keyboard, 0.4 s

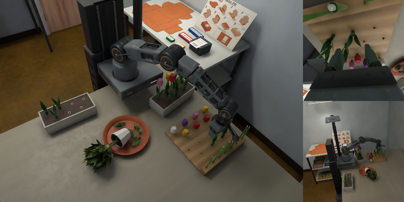R 377 928 582, 0 100 1, -80 0 -60, 57. Base. Camera 1058, 4 77 64, 100 -5 0

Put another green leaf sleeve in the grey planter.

> f21 s2
